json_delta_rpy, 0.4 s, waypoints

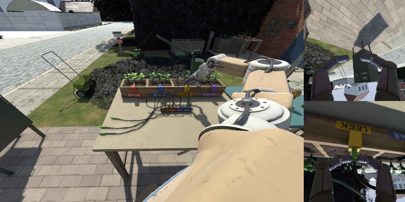R 367 -772 948, 52 -38 -77, 58 81 -1, 8, tips 0 -12 130, 0 12 130. L 307 567 990, 57 3 -82, 7 99 8, 25, tips 0 21 130, 0 -20 130. Base. Head -46 40. Camera 78 -58 1363, 53 -55 -64, -72 -70 0

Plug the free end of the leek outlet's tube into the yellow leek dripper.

{"right": {"position": {"x": -2.2, "y": 0.9, "z": -7.6}, "rotation": {"roll": 0.5, "pitch": 1.3, "yaw": 0.5}, "grip": 0.00, "thumb": {"thumb_x": 0.0, "thumb_y": 22.9, "thumb_z": -18.7}, "index": {"index_x": 0.0, "index_y": -34.2, "index_z": -29.9}}, "left": {"position": {"x": 0.2, "y": -0.4, "z": 0.4}, "rotation": {"roll": -0.3, "pitch": -0.1, "yaw": -0.1}, "grip": 0.19, "thumb": {"thumb_x": 0.0, "thumb_y": 0.0, "thumb_z": 0.1}, "index": {"index_x": 0.0, "index_y": -0.8, "index_z": 0.8}}, "base": {"forward": -0.2, "left": 0.1, "turn_left": 0.0}}
